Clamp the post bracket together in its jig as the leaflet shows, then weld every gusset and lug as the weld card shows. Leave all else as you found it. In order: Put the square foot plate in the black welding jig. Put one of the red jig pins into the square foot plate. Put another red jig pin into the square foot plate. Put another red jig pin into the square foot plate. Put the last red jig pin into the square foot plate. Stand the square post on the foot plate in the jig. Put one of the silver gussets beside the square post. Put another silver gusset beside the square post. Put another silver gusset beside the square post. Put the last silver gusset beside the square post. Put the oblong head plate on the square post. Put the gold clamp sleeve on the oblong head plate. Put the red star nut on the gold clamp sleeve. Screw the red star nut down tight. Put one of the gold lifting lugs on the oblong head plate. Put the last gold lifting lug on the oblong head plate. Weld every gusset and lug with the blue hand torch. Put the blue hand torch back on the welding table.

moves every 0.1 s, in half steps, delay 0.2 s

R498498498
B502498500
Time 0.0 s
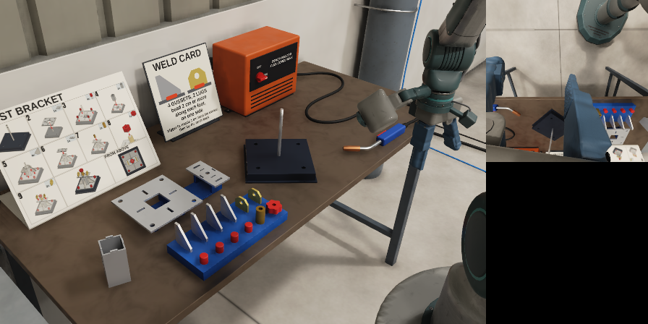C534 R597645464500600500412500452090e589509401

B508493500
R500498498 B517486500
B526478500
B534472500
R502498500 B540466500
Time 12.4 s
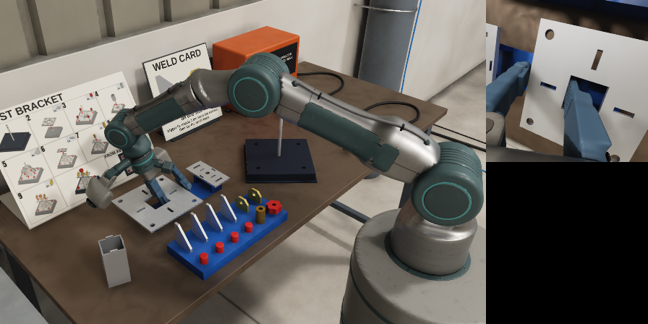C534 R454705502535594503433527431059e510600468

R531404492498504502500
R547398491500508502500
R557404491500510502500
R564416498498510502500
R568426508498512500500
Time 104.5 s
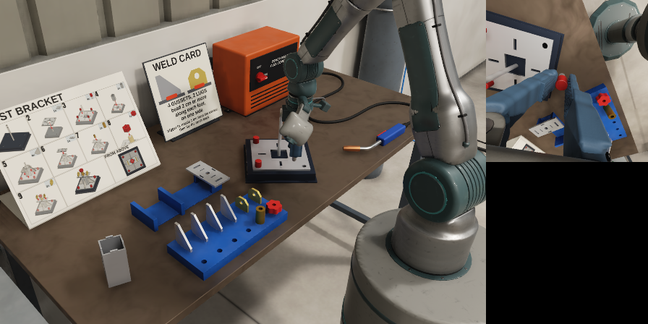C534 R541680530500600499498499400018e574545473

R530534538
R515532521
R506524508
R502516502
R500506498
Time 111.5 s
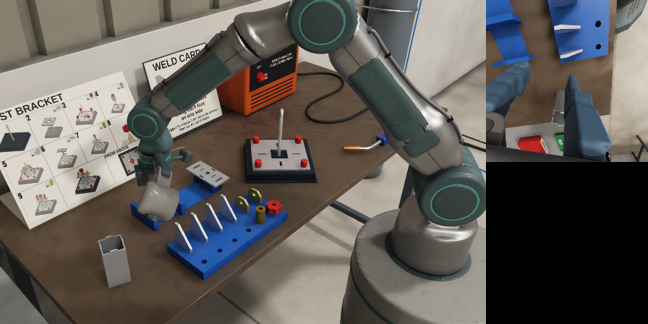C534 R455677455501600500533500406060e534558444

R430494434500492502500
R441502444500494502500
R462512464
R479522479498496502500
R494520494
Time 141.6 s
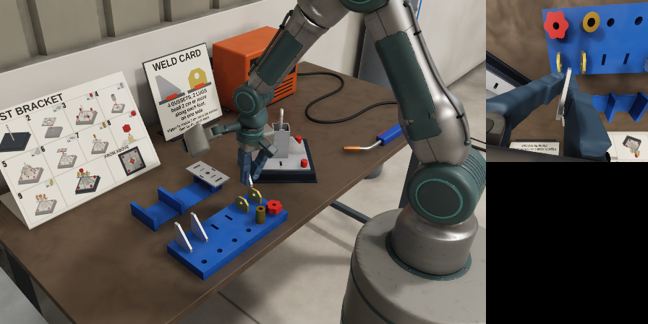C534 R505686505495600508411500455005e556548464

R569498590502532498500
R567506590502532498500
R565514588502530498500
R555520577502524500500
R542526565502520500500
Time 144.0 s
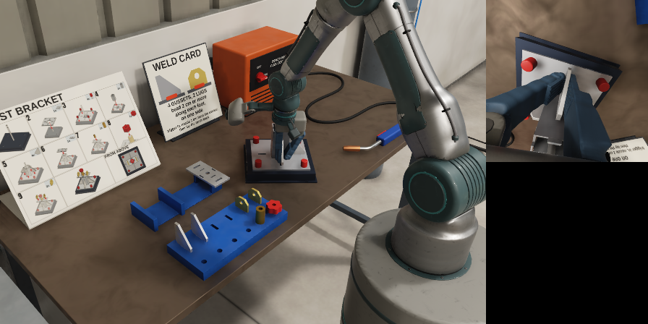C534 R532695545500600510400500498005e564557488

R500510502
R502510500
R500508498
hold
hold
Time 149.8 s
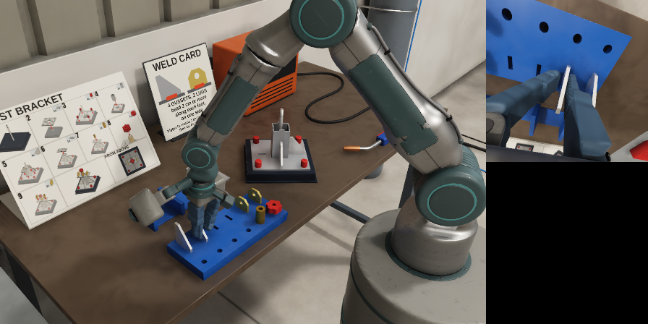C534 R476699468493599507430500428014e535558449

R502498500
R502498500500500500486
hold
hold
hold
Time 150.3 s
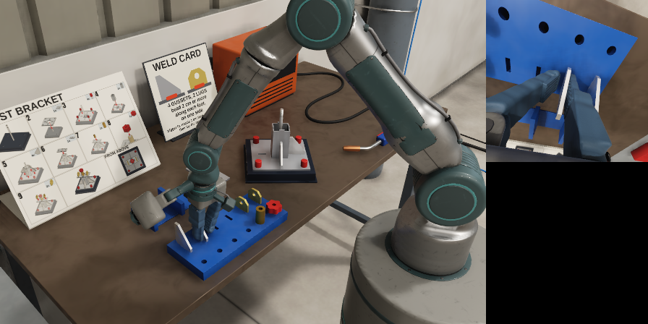C534 R476701468493599507430500428014e534559450

hold
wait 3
R502488498
R502478500
R495466512500496500500
R484462529500490500500
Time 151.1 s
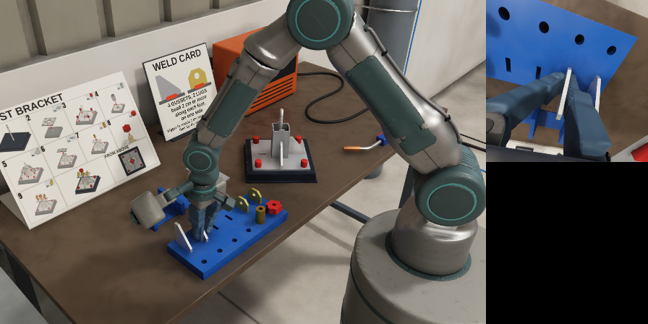C534 R476700469493600507430500428005e534558450

R469466552500482500500
R460476570500476500500
R465484584500468500500
R476488593500460500500
R502486596500454500500
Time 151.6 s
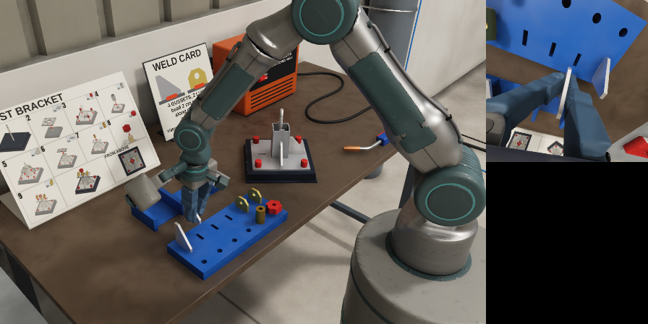C534 R470693478492600506439500421005e536558454

R524484598502448502500
R540482597502442502500
R548482597502440500500
R550482597500440498500
R550482597500440498500
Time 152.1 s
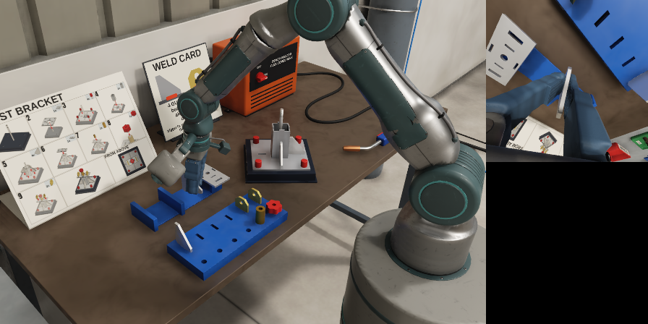C534 R471690503490599502479500402005e538561467

R552482597502440500500
R552484597502440500500
R552482597502440500500
R552482597502440498500
R552482597502440498500
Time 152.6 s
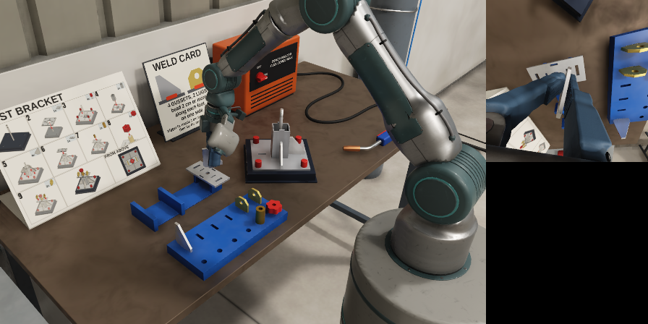C534 R484686529490599496533500405005e546562481

R552484597502440498500
R552482597502440500500
R552482595502440500500
R554484593502442500500
R557488590502442500500
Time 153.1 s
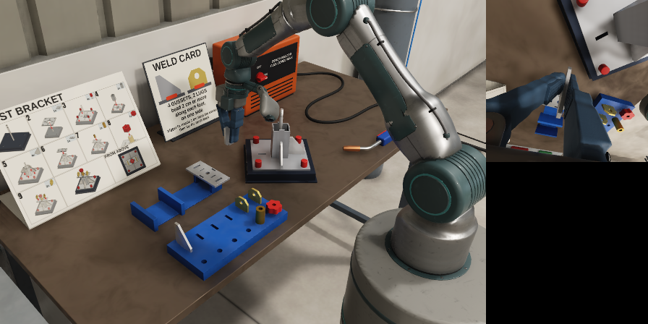C534 R497682554494599492577500437005e551569495

R566498576502448500500
R577510557502454500500
R588522533502462500500
R593530516502470500500
R582536503502476498500
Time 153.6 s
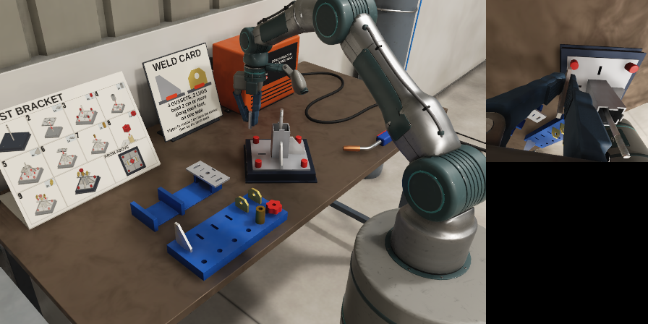C534 R513682576498599490598500481005e557578506

R564536494502482498500
R537534488500490498500
R517530483500496500500
R505522484
R503512488
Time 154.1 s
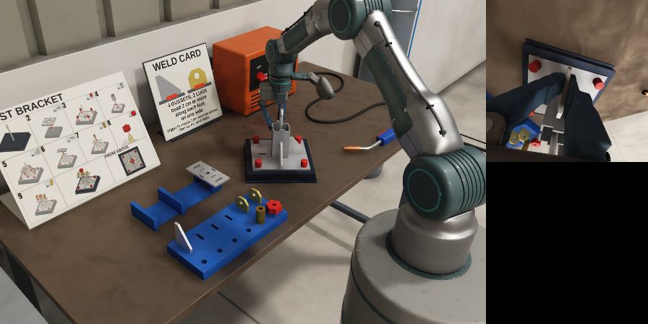C534 R531690577500600490600500501005e565576509

R500504492
hold
hold
hold
hold
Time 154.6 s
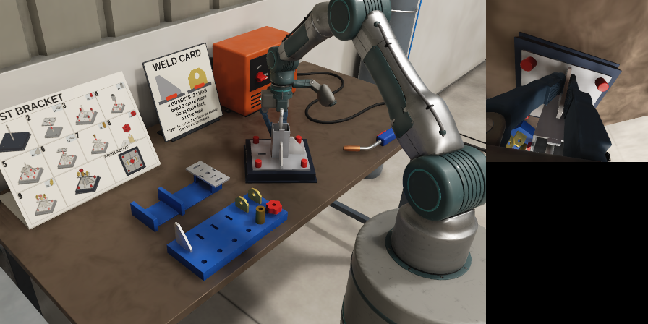C534 R532695575500600490600500501005e564576509

hold
hold
hold
R500496496
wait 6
R500500494498498500500
R502502492
R502506492
R502508494498500498500
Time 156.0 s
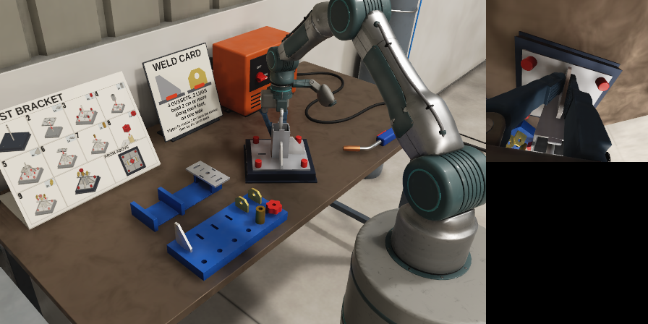C534 R532695574500599490600500502005e564576509

R500510496
R500508498500500500500
hold
hold
hold
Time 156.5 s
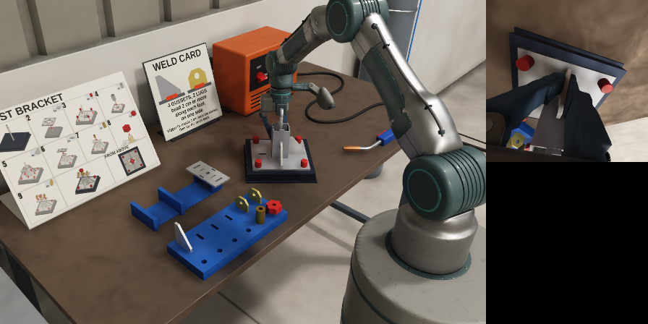C534 R532698574501599488600500502005e564578510

R500500498500500500511
hold
hold
hold
hold
hold
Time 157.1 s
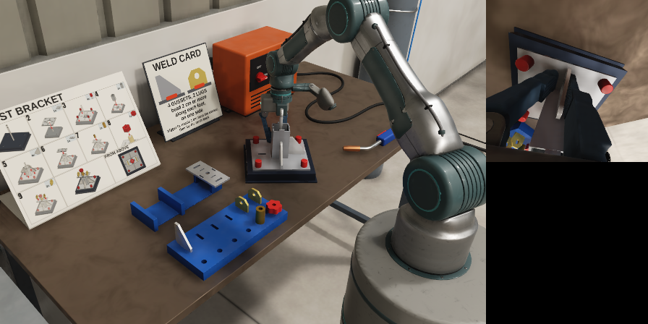C534 R532698574500599488600500502017e564578510

R502496498
R506496498
hold
R504498498
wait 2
R500488504
R501478512
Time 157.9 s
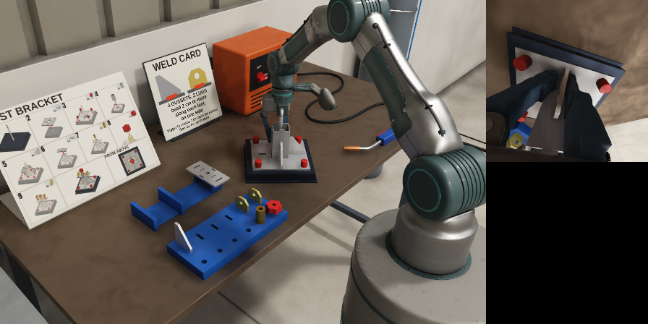C534 R533698574500599489600500502017e564578510

R499458520
R499442524
R493422514
R488410497500500500497
R481400475500500500497
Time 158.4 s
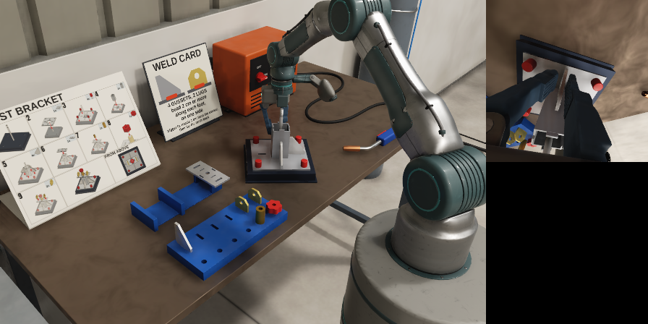C534 R533691578500599489600500502017e565577510

R478400461
R473408448500506500500
R468424440500514500500
R460452425498526500500
R455478415498538500500
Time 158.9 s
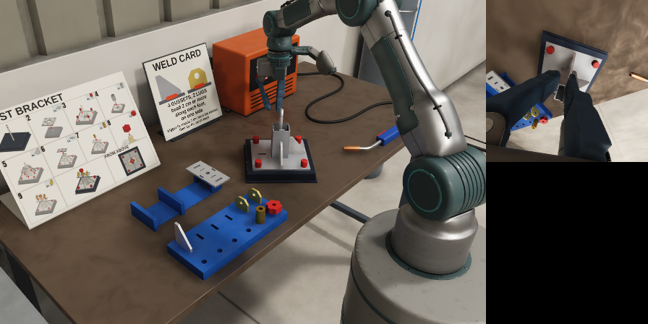C534 R529669573500599489600500502014e566565500

R450498405498546500500
R448506401500552500500
R448512399500554500500
R448512399498554500500
R448512399498554502500
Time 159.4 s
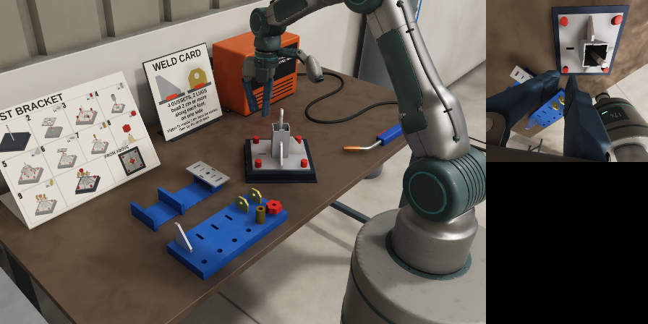C534 R516662550497599490594500466014e565554485

R448512399500554502500
R448512399500554502500
R448512399498554500500
R448512401498556500500
R448512401498556502500
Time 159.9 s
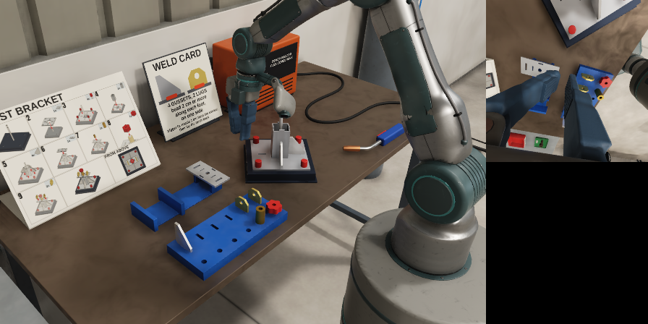C534 R502666524492600494567501425014e562548471

R448510401498554502500
R448512399498554502500
R448512401498554502500
R450512401500554502500
R450512401500554502500
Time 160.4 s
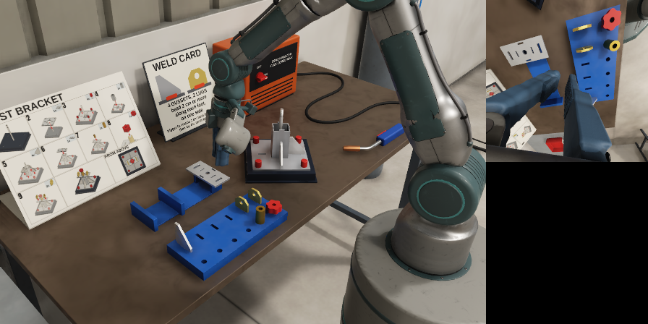C534 R487669498491600498522500402014e557546459

R450516401498558502500
R452526405498564502500
R455536411498570502500
R463546424498568502500
R470550440500560502500
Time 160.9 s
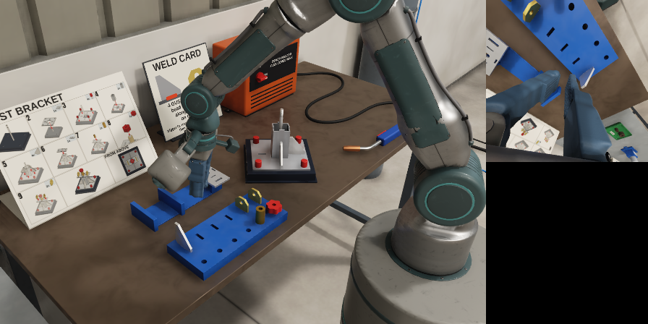C534 R474674472491600504470501405014e549548449

R480548461500542502500
R491540477498524502500
R500526492498510502500
R502514498
R502506498
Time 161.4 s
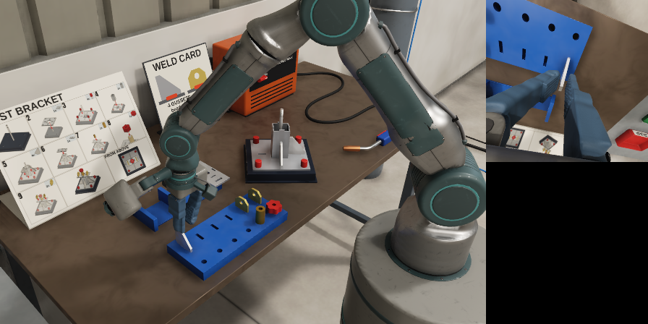C534 R467686459493600507432501427014e537555443

hold
hold
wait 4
R504496502
hold
R504498500
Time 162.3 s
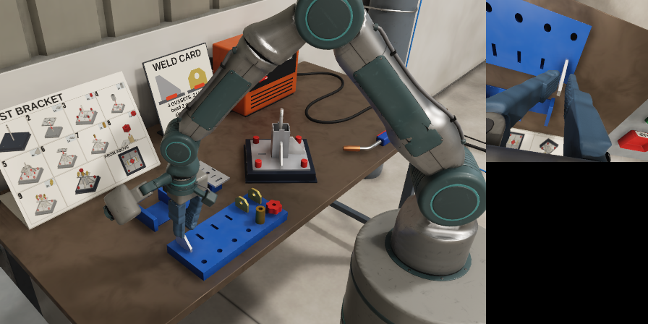C534 R466689458493600507430500428014e536556443

hold
hold
R504510498
R504526500
R504542500
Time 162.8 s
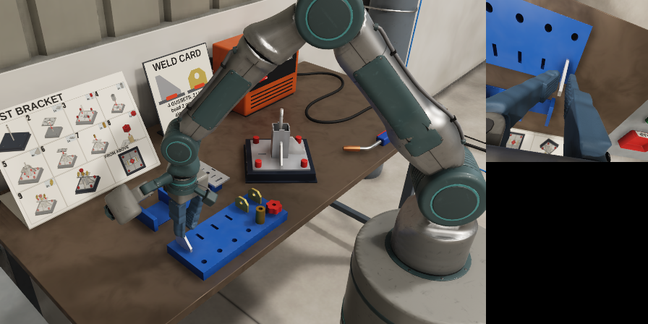C534 R467689459493600507430500428014e536556443

R504546500
R506538502
R506524502
R506510502
hold
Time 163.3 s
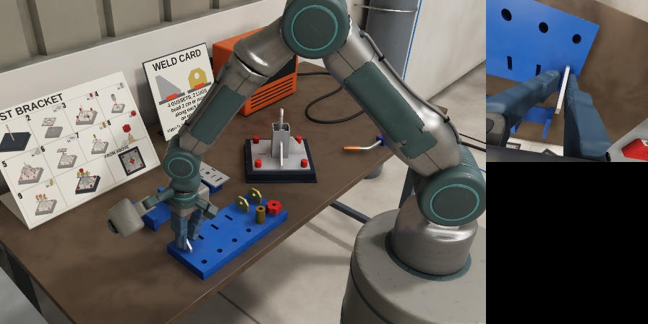C534 R467699459493600507430500428014e531561444

hold
R502496498500500500486
hold
R502498500
hold
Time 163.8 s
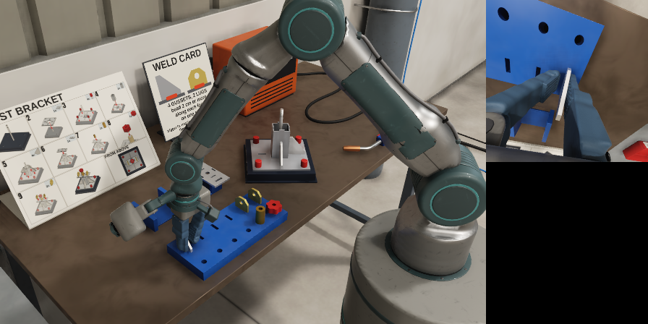C534 R468701459493600507430500428014e530561445

hold
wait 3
R502488498
R504478502502502500500
R509464515502510500500
R518458533500522500500
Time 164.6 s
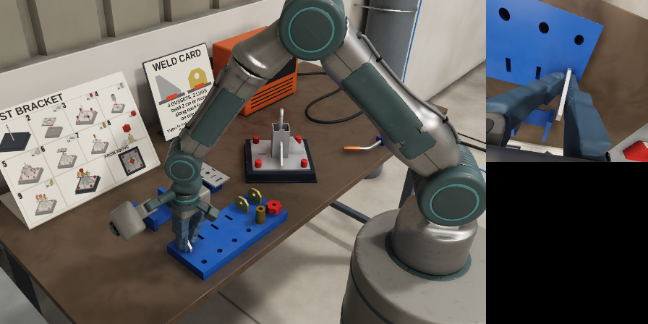C534 R468700459493600507430500428005e530561445

R530464560500540500500
R539474584500554500500
R546486599500564500500
R550490605502570500500
R552492607502572498500
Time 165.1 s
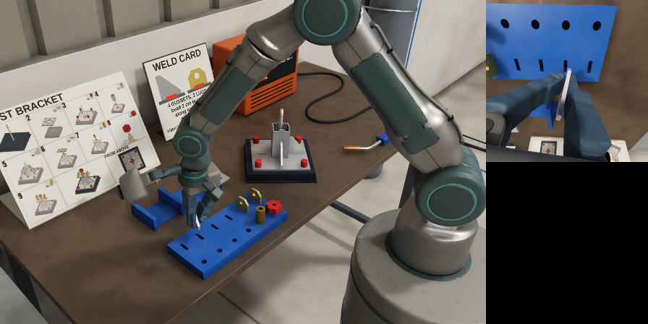C534 R473693471495600508414500449005e536556449

R552490607502572498500
R550492607502570500500
R552492607502570500500
R550492607504570498500
R550492607502572498500
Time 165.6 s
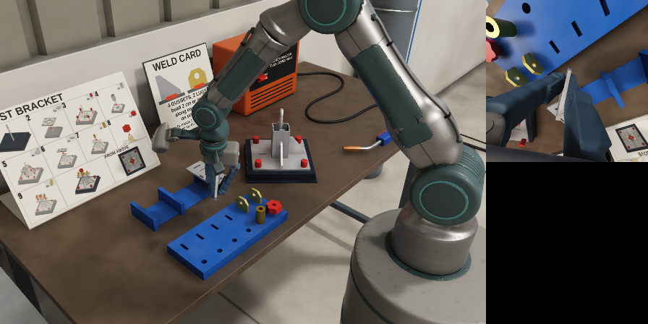C534 R487691501502600508402500517005e542556463

R550494607502572498500
R552494607502570500500
R552492607504570500500
R550492605504570498500
R548492605502570498500
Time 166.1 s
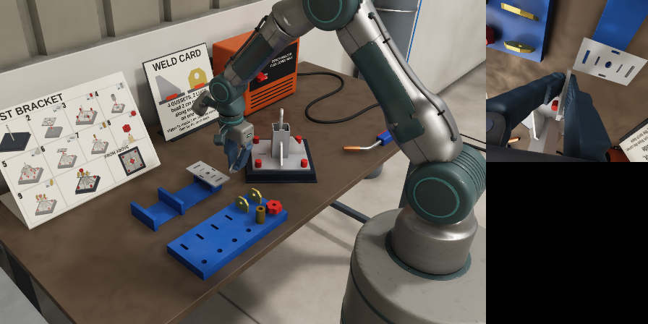C534 R498690527507600506427501569005e546560478

R548494605502570498500
R547498593502562500500
R544506575502550500500
R537516548502532498500
R529522526502518498500
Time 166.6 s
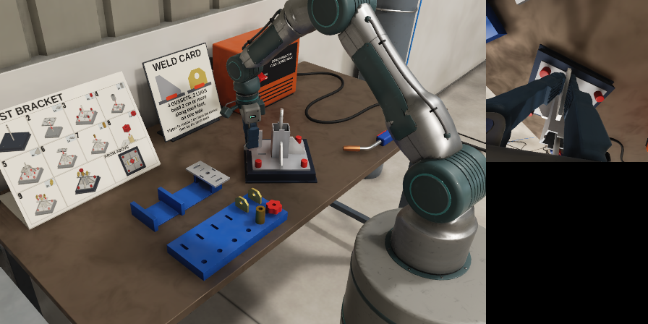C534 R511690555510600500486501599005e551568493

R519520509
R512514501
R506506498
R504500498
R502498498
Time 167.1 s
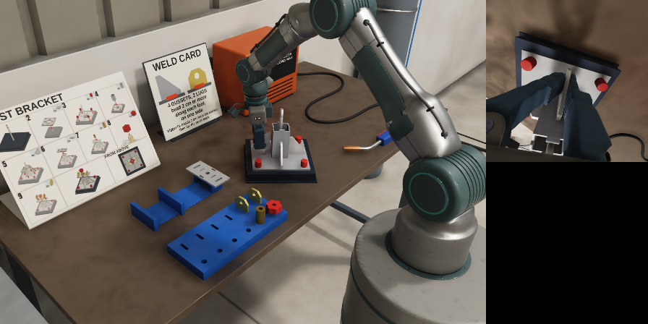C534 R517695561510599500498500600005e553572498

hold
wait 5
R504500498
R508504498
R508508498
R504510498500502502500
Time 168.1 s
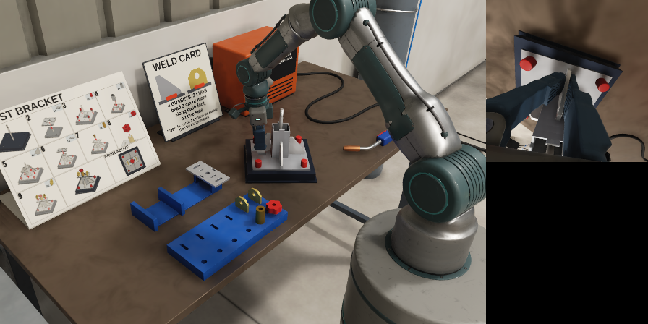C534 R517695560510599500498500600005e553572499

R502510498
R502506498500500500500
R502502498
hold
hold
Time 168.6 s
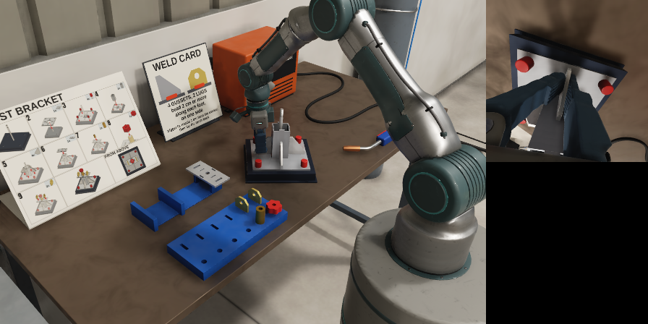C534 R518698561510600500498500600005e553573500

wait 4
R502500498500500500511
hold
hold
hold
R500498500
R500498502
R502498504
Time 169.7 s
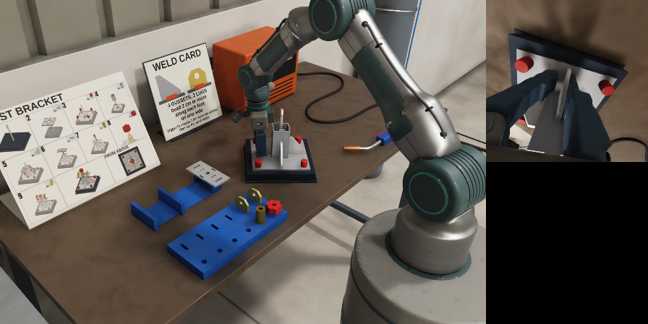C534 R518699561510600500498500600017e553573500

hold
hold
hold
R494490500
R488480499
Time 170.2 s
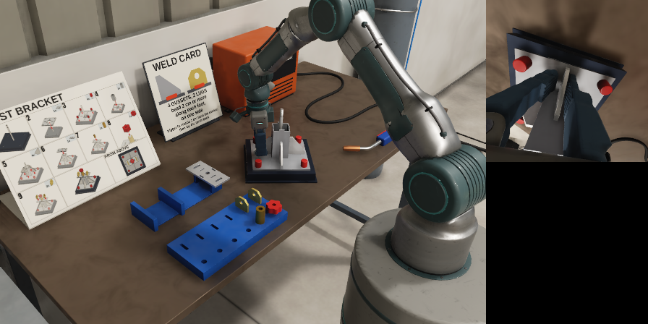C534 R518699561510600500498500600017e553574500

R476462497500498500500
R466450492500492500500
R457444483500476502500
R453448475500456502540
R454458465500436502540
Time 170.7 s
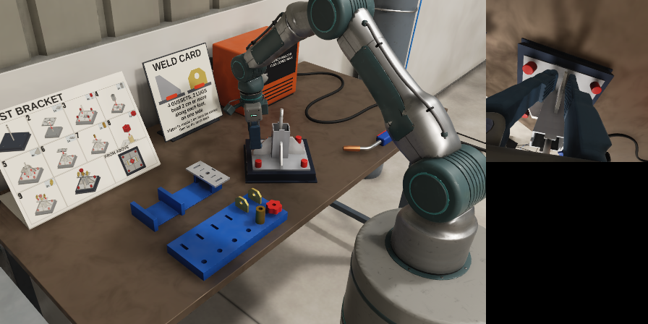C534 R512691561510600500494500600017e552572498

R452468457500424504540
R453480453498416504540
R453488453496414504533
R453500451496412504500
R453504451496414504500
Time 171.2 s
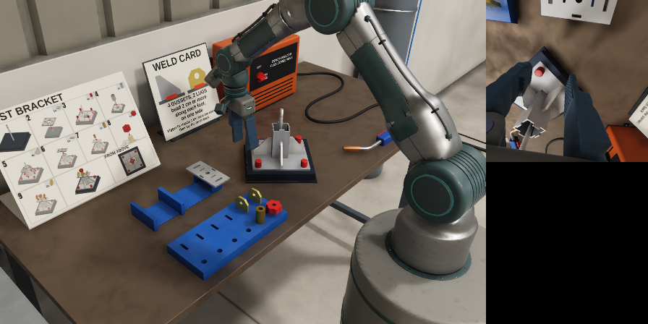C534 R499683551506600505436500576063e549566489

R455506451496414502500
R455506451496414502500
R455506451496414502500
R455502451494414502500
R455500451494412502500
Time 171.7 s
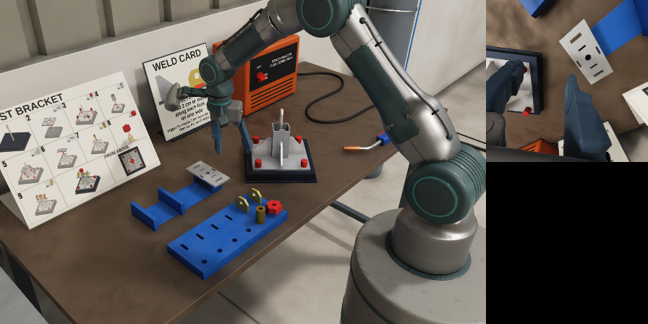C534 R487685538501600504400501508069e544565483

R457498451494416500500
R463502456496426500500
R470508466498440500500
R481518479498460500500
R491522487498480500500
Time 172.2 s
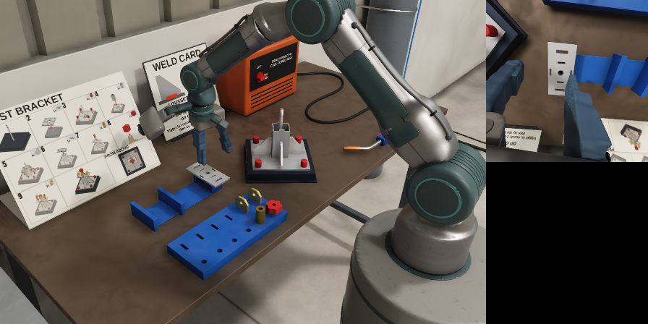C534 R475686526500600501421501439069e539567479

R498520496498492500500
R502514498
hold
R504500498
hold
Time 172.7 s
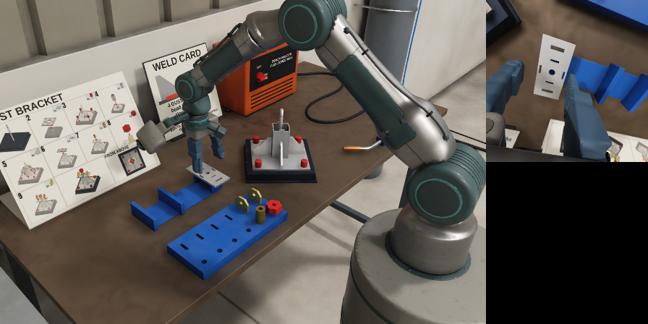C534 R473691524501600500431500428069e535570479

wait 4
R504496500
hold
hold
hold
R500510498
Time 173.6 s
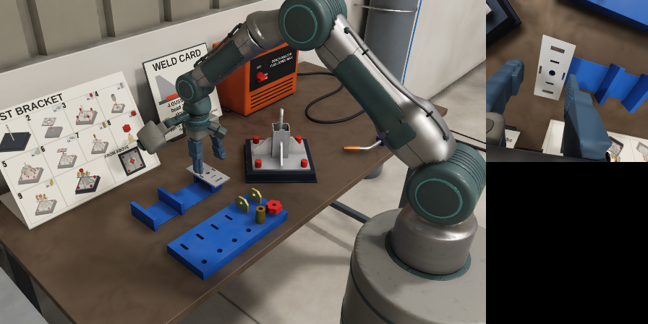C534 R473691524500600500430500428069e535570479

R498524498500500502500
R498536500
R502536502
R506528502
R508516502
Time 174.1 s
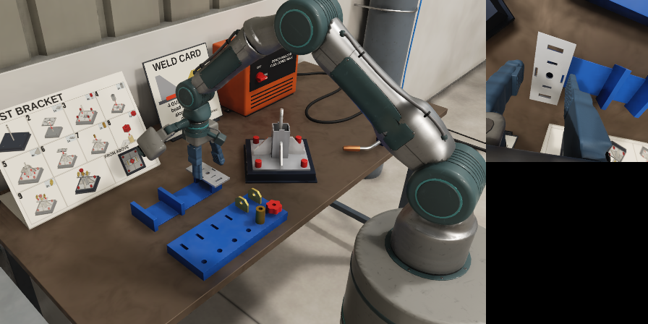C534 R472697524500600500430500428069e534573480

R506506502
hold
hold
R502498500500500500460
R502498500500500500460
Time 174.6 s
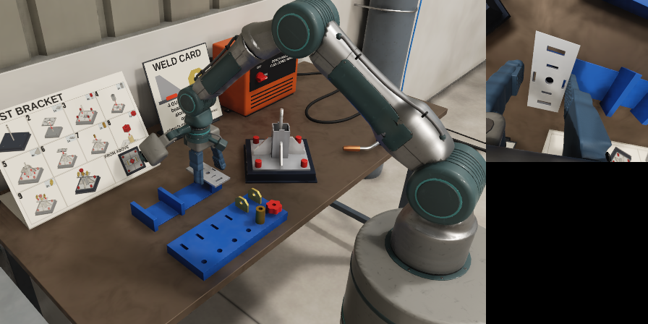C534 R473700525500600500430500428069e533575481

R502496498500500500460
R502496498500500500490
R502496498500500500490
R502496498500500500490
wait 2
R504488500
R506474502500502500500
R515454509502506500500
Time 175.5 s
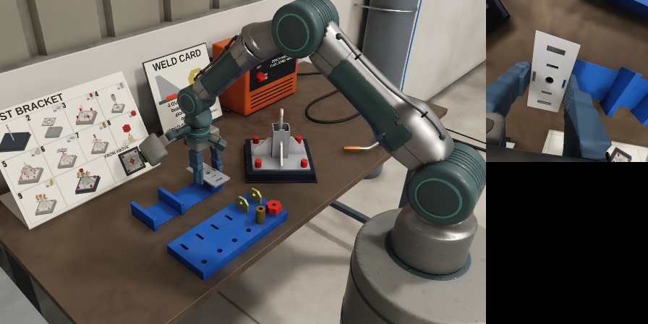C534 R473700525500600500430500428058e533575481

R527440516502510500500
R548430529500520500500
R566428542500528500500
R575428551500532500500
R579428553500532498500
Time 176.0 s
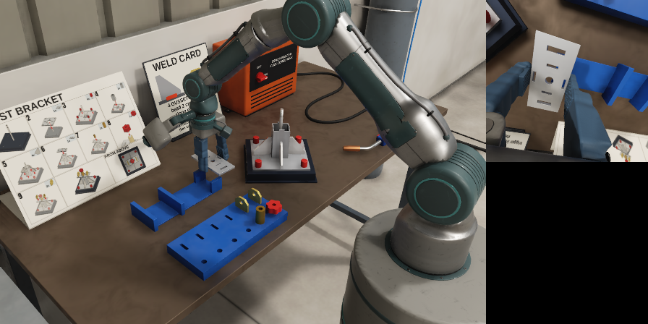C534 R477691527499600500427500432058e539568481

R579428551500532498500
R579426551500532498500
R579424551502532498500
R581426553502534498500
R583434553500534498500
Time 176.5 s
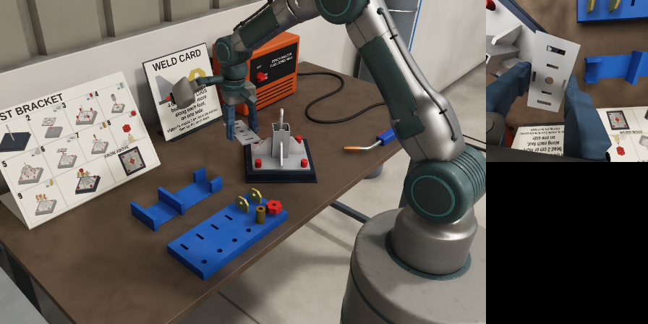C534 R496674540499600500410499456058e554558482

R583444555500536498500
R577462551500532498500
R565480544500528498500
R544500529500518498500
R525512516502510498500
